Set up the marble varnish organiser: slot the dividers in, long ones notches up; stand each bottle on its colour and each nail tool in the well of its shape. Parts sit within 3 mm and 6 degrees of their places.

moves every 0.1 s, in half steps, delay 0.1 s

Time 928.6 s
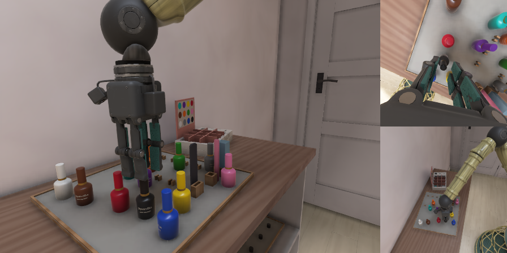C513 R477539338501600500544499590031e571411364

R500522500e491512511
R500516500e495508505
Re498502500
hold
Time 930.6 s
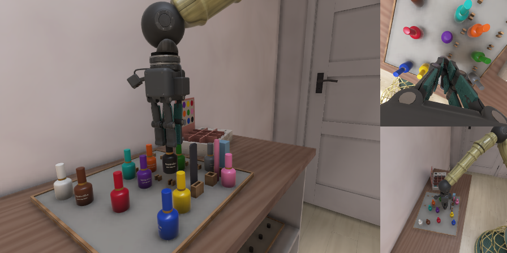C513 R490531369500600500544500590013e596416379

R542490599e561524534
R542490599e559526530
R542490601e556526529
R542488601e552526525
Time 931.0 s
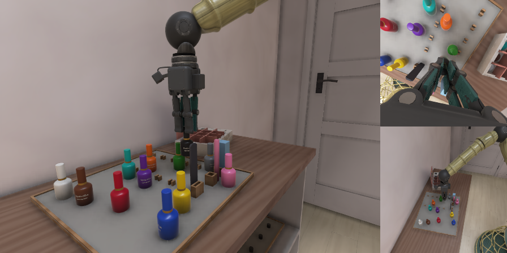C513 R499529388500600499544500590013e610422386

R540490599e548526524
R542490599e545526522
R542488599e543526520
R542488599e537528519
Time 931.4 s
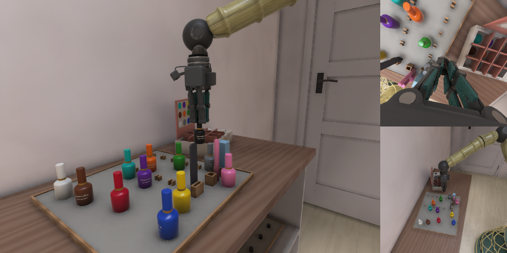C513 R508527410500600499544500590013e621428391

R540490599e533528518
R540490599e529526516
R540488599e524526515
R540488597e520524513
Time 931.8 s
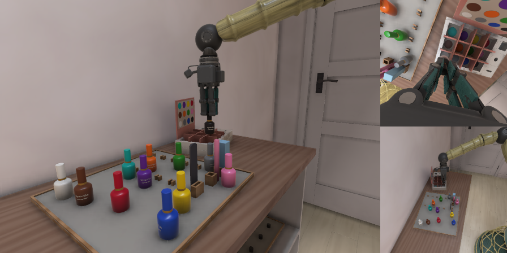C513 R517525431500600499544501590013e628435395

R540492597e516526514
R539494593e510524515
R533504578e504522514
R522514556e499518510
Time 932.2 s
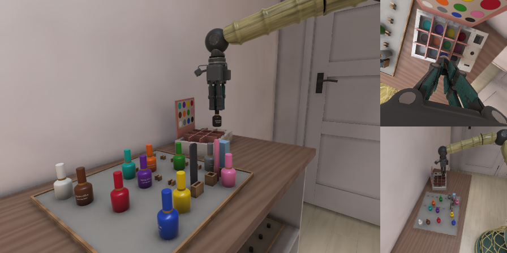C513 R526524452500600499544501590013e631440398

R510518527e497514506
R503516506
R499508496
hold
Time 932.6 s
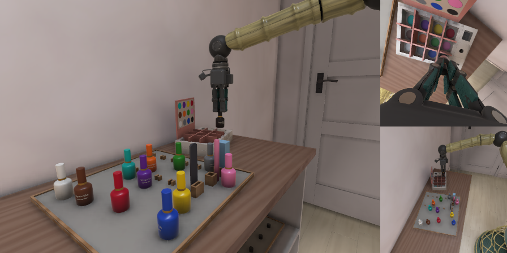C513 R529529457501600500544500590013e630442399

hold
hold
hold
R500500498
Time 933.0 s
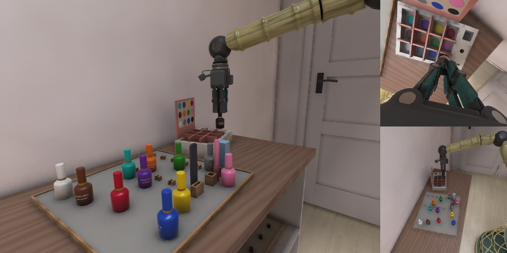C513 R528528457501600500544500590013e630442399

R500500500
hold
hold
R499496496
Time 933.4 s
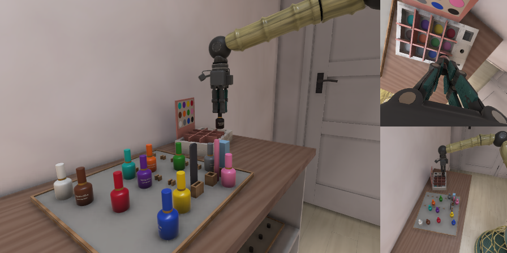C513 R529529457501600500544500590013e630442399

hold
hold
hold
hold
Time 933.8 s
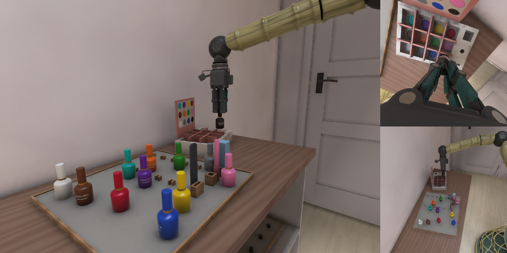C513 R528528457501600500544500590013e630442399

hold
hold
hold
hold
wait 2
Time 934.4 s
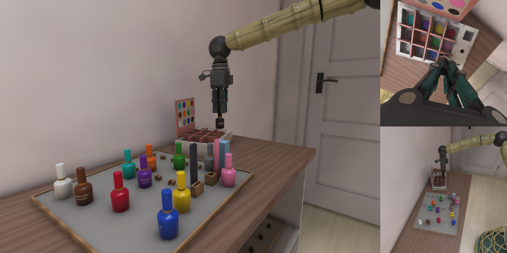C513 R528528457501600500544500590013e630442399

hold
R500502498
R502510498
R502520498
R500528498
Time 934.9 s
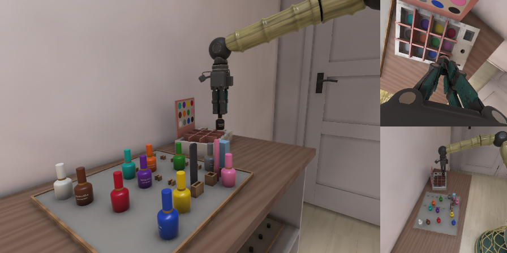C513 R529531457501600500544500590013e630443399

R500534500
R500534500
R500528498e499514508
R500518498
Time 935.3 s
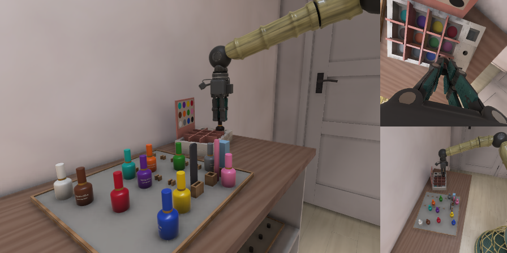C513 R529539457501600500544500590013e629445401

R500508498
hold
hold
R500498498500500500514
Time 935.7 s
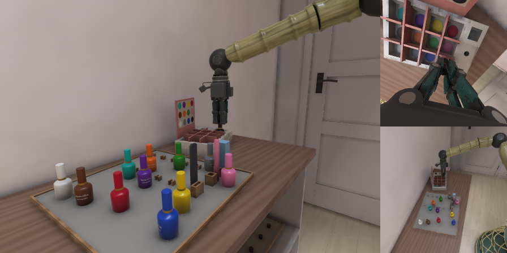C513 R529540457501600500544500590013e629446401

hold
hold
hold
hold
hold
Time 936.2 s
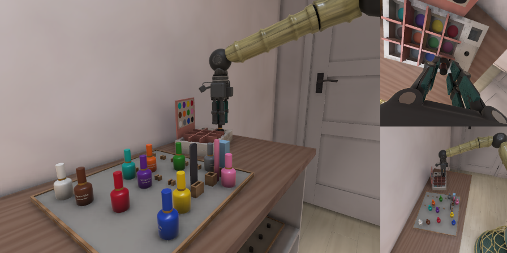C513 R529540457501600500544500590027e629446401

hold
R500486498
R497472496500500500505
R492462485
R483460468
R467472440e490478489
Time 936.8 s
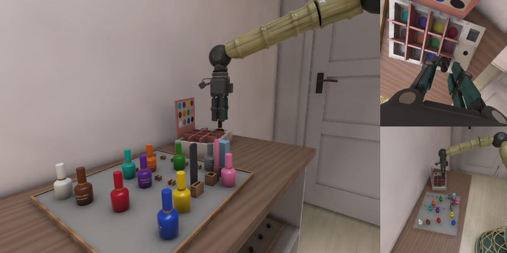C513 R528534455500600500544500590032e629442399

R452484416e480474487
R446492402e470470484
R446494401e466470485
R446498401e461470483
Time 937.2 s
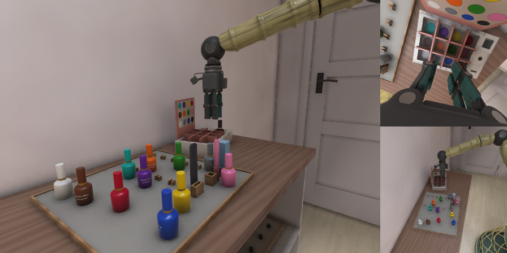C513 R517531437501600500544499590032e624436396

R446500402e457470482
R444500401e453472480
R444498399e451472479
R444498401e448472477
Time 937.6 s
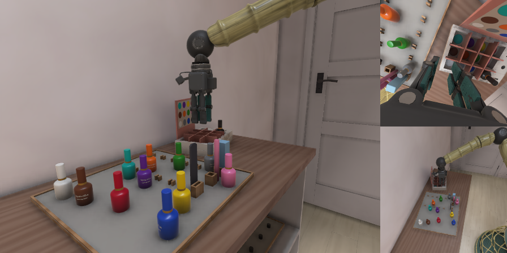C513 R505531416501600500544499590032e613429391

R444498401e444472475
R444498401e442474474
R446498401e442476472
R446500401e439476468
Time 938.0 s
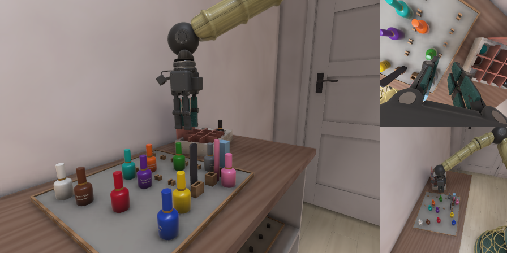C513 R493531395501600501544499590032e600423385

R444498401e437478466
R444498403e435480465
R444498403e434482463
R444498401e434484459
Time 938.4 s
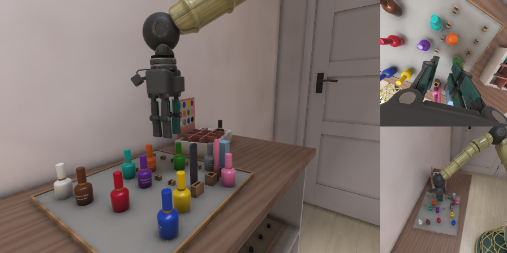C513 R481531374501600501544499590032e586418377

R446500401e433486457
R446502402e433488457
R447504406e433492457
R455512423
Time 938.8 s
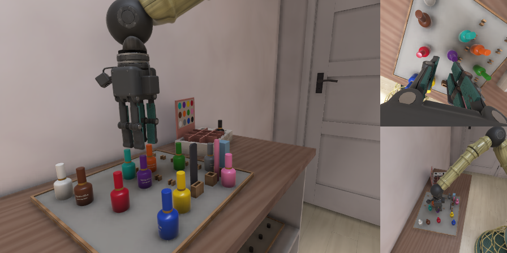C513 R468531353501600500544499590032e571415367

R468520444
R484522470
R495522491
hold
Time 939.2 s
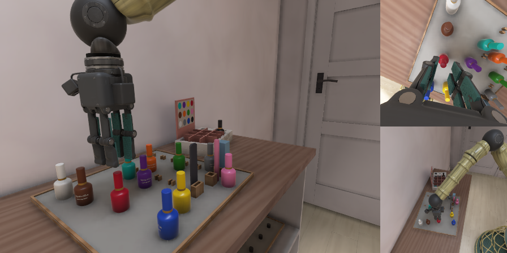C513 R463535343501600500544499590032e563415363

R500504502
hold
hold
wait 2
R502502502
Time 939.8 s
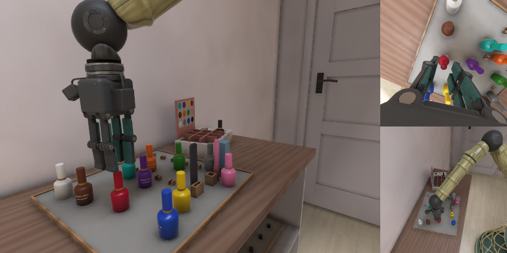C513 R462536344501600500544500590032e563416364

hold
hold
hold
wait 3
R500508498
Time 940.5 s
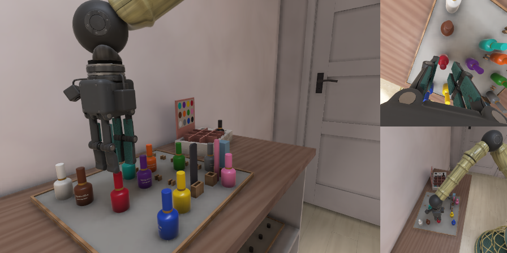C513 R463537344501600500544500590032e564416364

R500518498
R500524498
R500524500e491512507
R500520500
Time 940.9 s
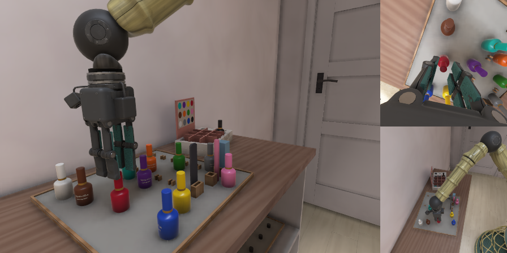C513 R463541344501600500544500590032e561417364

R500516500
hold
hold
R500498500500500500468
